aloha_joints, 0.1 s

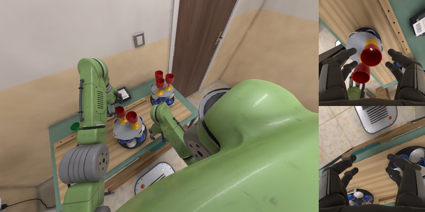R joints -3 -64 72 105 120 148 56, 284 -185 955, 0 1 -100, 38 93 0, 72, tips 18 -44 146, 18 44 147, -18 43 147, -18 -44 147. L joints -29 10 90 16 109 160 -78, 499 -35 1115, 0 0 -100, 80 -60 0, 73, tips 18 45 146, 18 -44 146, -18 -44 146, -18 44 146. Torso joints 773. Base. Camera 91 -43 1609, 47 -33 -82, -57 -82 0
[-0.510, 0.181, 1.577, 0.285, 1.910, 2.784, -1.360, 0.58, 0.018, 0.045, 0.146, 0.018, -0.044, 0.146, -0.018, -0.044, 0.146, -0.018, 0.044, 0.146, -0.060, -1.116, 1.254, 1.825, 2.103, 2.577, 0.975, 0.57, 0.018, -0.044, 0.146, 0.018, 0.044, 0.147, -0.018, 0.043, 0.147, -0.018, -0.044, 0.147, 0.773, 0.000, 0.000, 0.000]

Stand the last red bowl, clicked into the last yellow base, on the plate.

[-0.441, 0.209, 1.554, 0.279, 1.913, 2.782, -1.363, 0.57, 0.018, 0.045, 0.146, 0.018, -0.044, 0.146, -0.018, -0.044, 0.146, -0.018, 0.045, 0.146, -0.062, -1.115, 1.255, 1.823, 2.102, 2.578, 0.976, 0.57, 0.018, -0.044, 0.146, 0.018, 0.044, 0.147, -0.018, 0.044, 0.147, -0.018, -0.044, 0.146, 0.773, 0.000, 0.000, 0.000]
